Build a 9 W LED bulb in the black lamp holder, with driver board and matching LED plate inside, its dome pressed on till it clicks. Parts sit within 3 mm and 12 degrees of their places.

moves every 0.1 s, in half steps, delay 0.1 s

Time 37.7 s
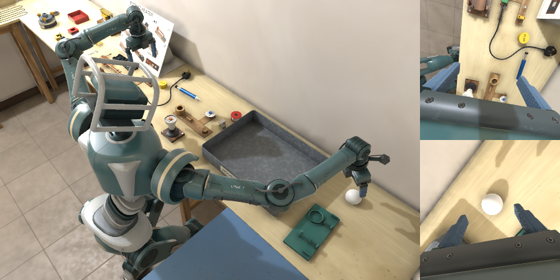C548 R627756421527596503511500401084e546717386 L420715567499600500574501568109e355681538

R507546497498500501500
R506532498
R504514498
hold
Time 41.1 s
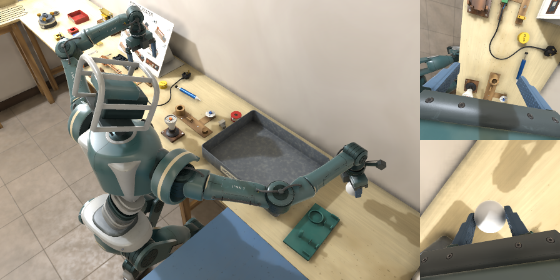C548 R626761423527596503511500401054e546720387 L420715567499600500574501568109e355681538

R398444552500490500500
R388458558501484502500
R383470563501476502500
R380478564501470502500
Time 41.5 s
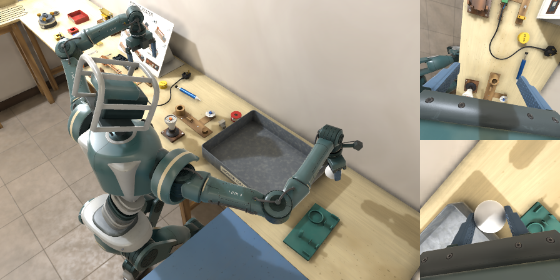C548 R605749434528596505520499402055e543718377 L420715567499600500574501568109e355681538

R378486565502466504500
R378492565502460504500
R377496568499458503500e502494504 Le500500500
R377498568499456503500
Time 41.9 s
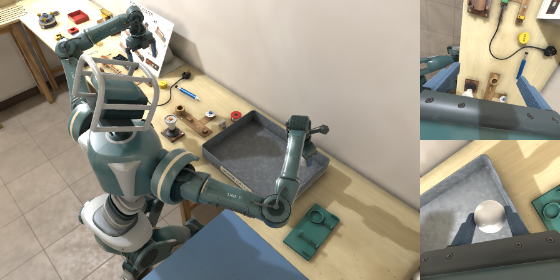C548 R579746447526596512544499410055e541718373 L420715567499600500574501568109e355681538

R375498568502456504500
R374502567502456504500
R376502566501456502500
R376502566499456503500
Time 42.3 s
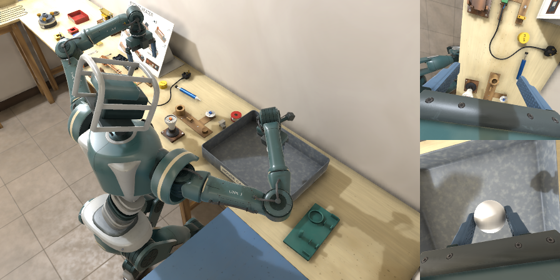C548 R550746463520596520573499431055e544717381 L420715567499600500574501568109e355681538

R374502567499456503500e519494570
R373504565501456502500
R375502564501458502500
R375502564501458502500
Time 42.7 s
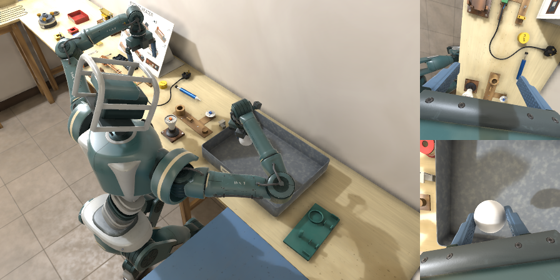C548 R527746475514596524589499454055e547716393 L420715567499600500574501568109e355681538

R377500563501456502500
R377500563501456502500e490490615
R377500563501458502500
R377500563501460502500
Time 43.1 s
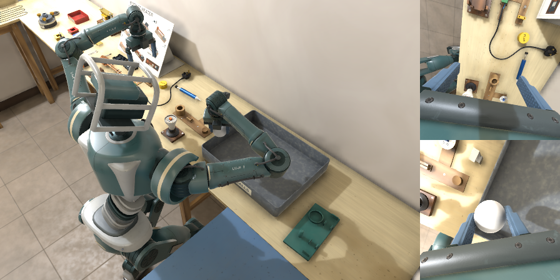C548 R501747488505596527599499484055e547715417 L420715567499600500574501568109e355681538

R376502561501464502500
R378500561501470502500
R378500561501476502500
R381500562501480502500
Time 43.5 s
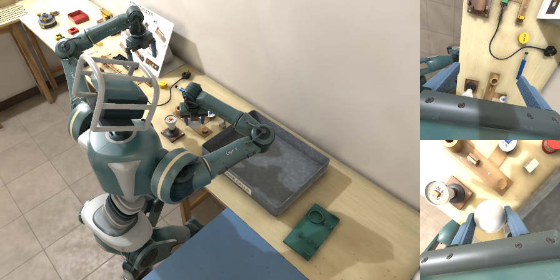C548 R475747501498596527600500508055e538713443 L420715567499600500574501568109e355681538

R391500555501488502500
R407500548503494501500
R432500535
R457500522
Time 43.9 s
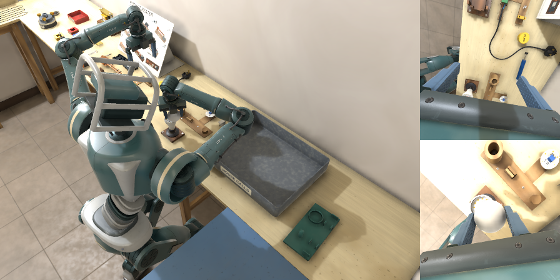C548 R453747513496596527599500517055e522711462 L420715567499600500574501568109e355681538

R482500510
R495500504
hold
hold
R502500499
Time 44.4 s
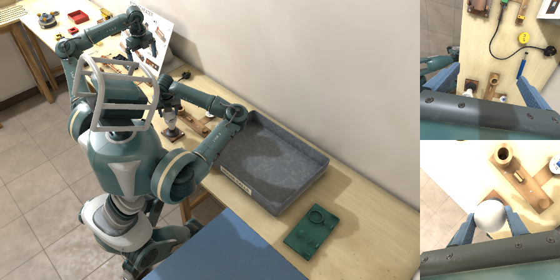C548 R449747515495596527599500517055e517710466 L420715567499600500574501568109e355681538

R504504498
R506508499
R506510499
R504510500
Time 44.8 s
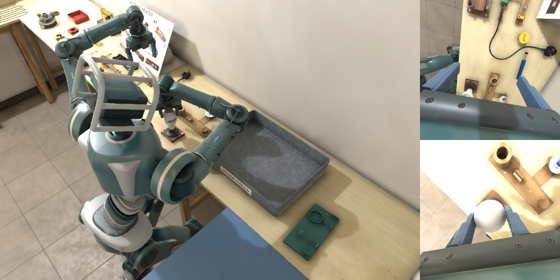C548 R450748515495596527599500517055e518711466 L420715567499600500574501568109e355681538

R503510501
R503510501
R500510500
R500508500
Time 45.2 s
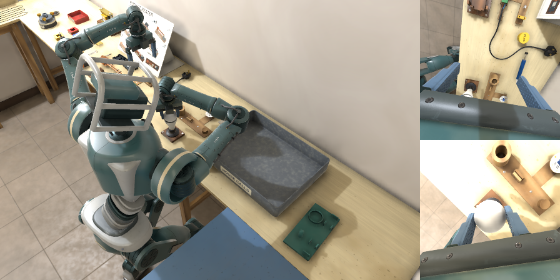C548 R451750515495596527599500517055e519712466 L420715567499600500574501568109e355681538

R500508500
R500508500
R500506500
hold
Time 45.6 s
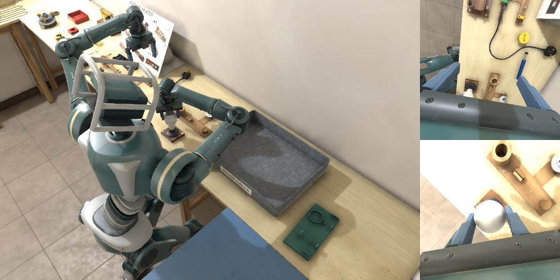C548 R451752515495596527599500517055e519713465 L420715567499600500574501568109e355681538

R500500500
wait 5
R500500500500500500512
hold
hold
hold
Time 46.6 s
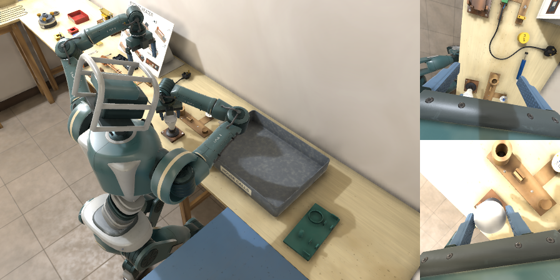C548 R451752515495596527599500517063e519713466 L420715567499600500574501568109e355681538

hold
hold
hold
R499488498490500498500
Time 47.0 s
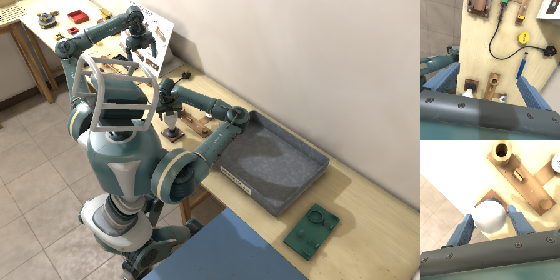C548 R451752515495596527599500517066e519713466 L420715567499600500574501568109e355681538

R501476497481500497500
R501466497472500496500
R501464497469500494460
R499468498472498495460
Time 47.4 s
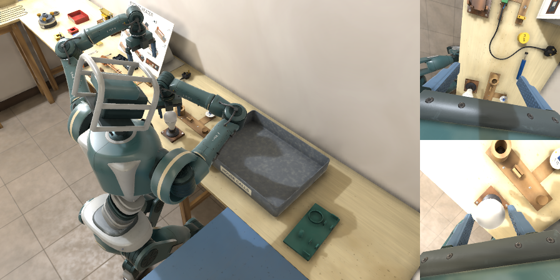C548 R451747514497599516599500516066e515710468 L420715567499600500574501568109e355681538

R498476496479498496460e476472510
R501486497488500498463e486472504
Re497478497
R500504500
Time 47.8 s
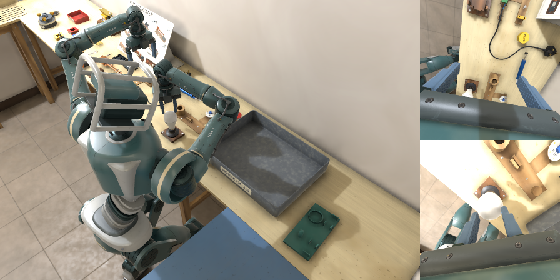C548 R451742514500600500599500517037e510704470 L420715567499600500574501568109e355681538

R500510500
R500514500
R500516500
R500518500
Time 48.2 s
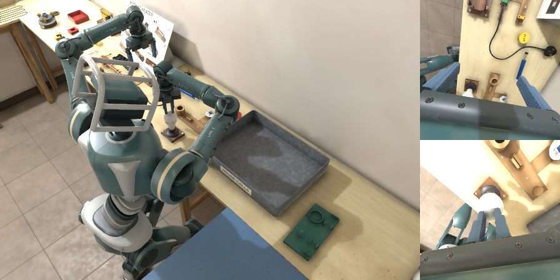C548 R451743514500600500599500517018e510703470 L420715567499600500574501568109e355681538

R500522500
R500526500
R500528500
hold
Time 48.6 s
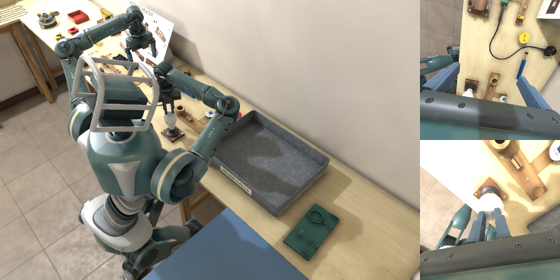C548 R451744514500600501599500517018e510704470 L420715567499600500574501568109e355681538

hold
hold
hold
R502508499497500499540
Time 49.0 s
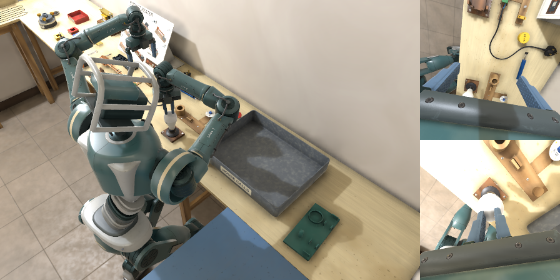C548 R451744514500600501599500517018e510704470 L420715567499600500574501568109e355681538

R502486499497500499540
R501448502498500501540e491458495
R500408500501500502540e486422487
R500394500500500500540e480406478
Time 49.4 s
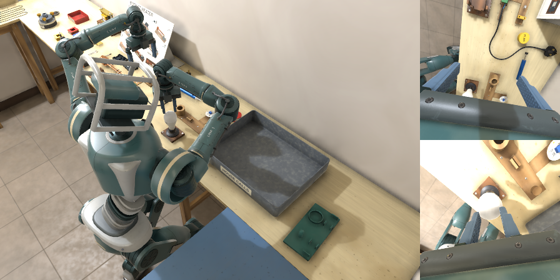C548 R451739514500600499599500517041e509700470 L420715567499600500574501568109e355681538

R501402502500500500540e476422480
R499424503500500500540e478440483
R498452501500500500540e483456486
R500476500500500500533e491474489
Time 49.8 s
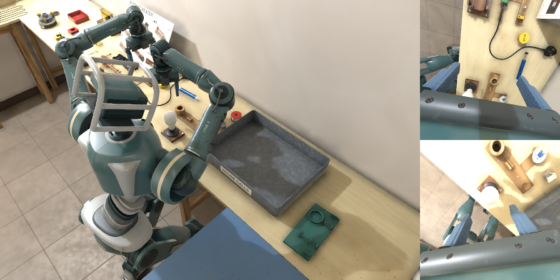C548 R451719514500600500599500517077e505684466 L420715567499600500574501568109e355681538

hold
hold
hold
hold
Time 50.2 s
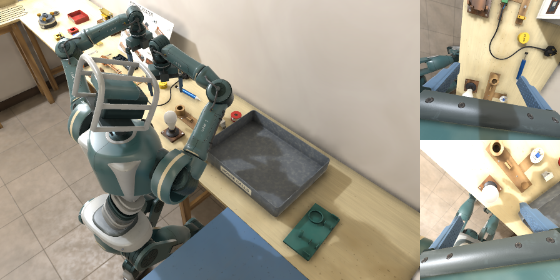C548 R450716514500600500599500517110e504680464 L420715567499600500574501568109e355681538

hold
hold
hold
hold
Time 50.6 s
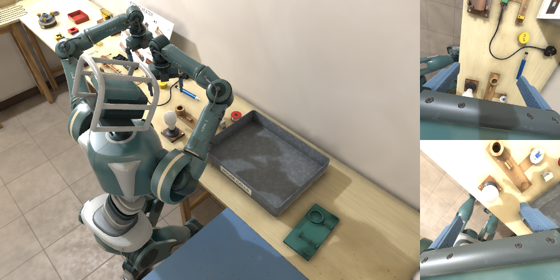C548 R450716514500600500599500517110e504681464 L420715567499600500574501568109e355681538

hold
hold
hold
hold
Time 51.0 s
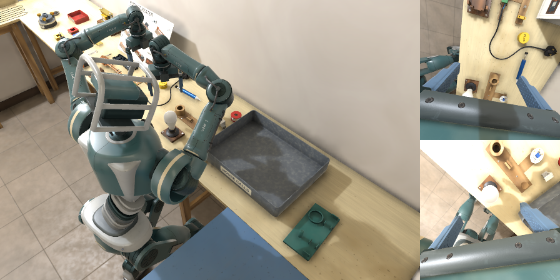C548 R450716514500600500599500517110e504681464 L420715567499600500574501568109e355681538

done
